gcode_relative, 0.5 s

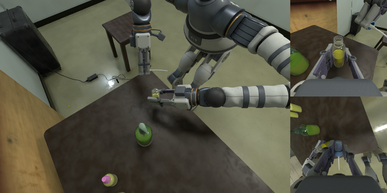R 448 51 153, 27 34 -90, -43 -79 -43, 22. L 472 156 94, 56 -74 -38, -80 -60 0, 30. Camera 668 406 632, -26 -44 -86, -81 59 -5

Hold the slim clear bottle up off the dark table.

T1 G91 G1 X0.2 Y-9.0 Z52.7 A1.2 B-28.6 C23.8 S14.0
T2 G91 G1 X-14.2 Y-92.6 Z1.0 A-0.2 B-0.1 C-8.5 S20.1
